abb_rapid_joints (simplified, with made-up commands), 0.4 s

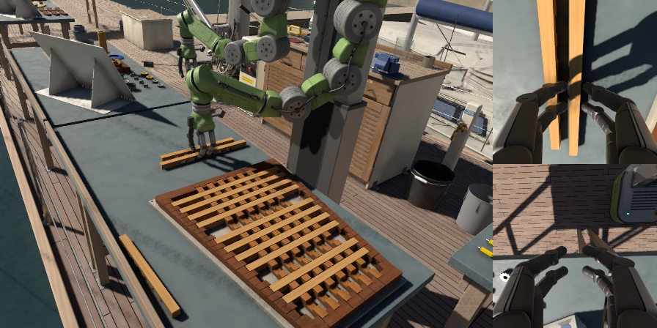R joints 72 -11 71 52 122 145 -40, 215 -608 85, 0 0 -100, 0 100 0, 23, tips 18 -19 146, 18 19 146, -18 19 146, -18 -19 146. L joints -31 3 39 68 125 142 66, 464 -37 26, -1 0 -100, 0 100 0, 23, tips 18 19 146, 18 -19 147, -18 -19 147, -18 19 147. Torso joints 741. Base. Camera 992 885 633, -53 -67 -52, -81 58 7
T_ROB_R: MoveAbsJ [72.0,-10.7,70.5,51.9,122.0,145.4,-40.0], v10, fine, tool0;
T_ROB_R: g_MoveTo 22.8;
T_ROB_R: Set_thumb [18.4,-19.3,146.4];
T_ROB_R: Set_index [18.4,19.5,146.5];
T_ROB_R: Set_middle [-18.4,19.5,146.5];
T_ROB_R: Set_ring [-18.4,-19.5,146.5];
T_ROB_L: MoveAbsJ [-31.1,3.2,38.9,67.6,125.2,141.8,66.1], v10, fine, tool0;
T_ROB_L: g_MoveTo 22.6;
T_ROB_L: Set_thumb [18.2,19.4,146.3];
T_ROB_L: Set_index [18.4,-19.2,147.0];
T_ROB_L: Set_middle [-18.4,-19.3,146.9];
T_ROB_L: Set_ring [-18.4,19.3,146.6];
Set_torso [741.2];
Set_base [0.0,0.0,0.0];

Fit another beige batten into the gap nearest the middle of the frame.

T_ROB_R: MoveAbsJ [72.0,-10.6,70.5,51.8,122.0,145.4,-40.0], v10, fine, tool0;
T_ROB_R: g_MoveTo 22.6;
T_ROB_R: Set_thumb [18.4,-19.5,147.2];
T_ROB_R: Set_index [18.4,19.0,146.9];
T_ROB_R: Set_middle [-18.4,19.0,146.9];
T_ROB_R: Set_ring [-18.4,-19.0,146.9];
T_ROB_L: MoveAbsJ [-30.2,2.0,38.9,68.7,125.5,141.2,65.7], v30, fine, tool0;
T_ROB_L: Set_thumb [18.2,19.7,147.0];
T_ROB_L: Set_index [18.4,-19.2,147.1];
T_ROB_L: Set_middle [-18.4,-19.6,147.0];
T_ROB_L: Set_ring [-18.4,19.6,146.7];
Set_base [0.0,0.1,0.0];
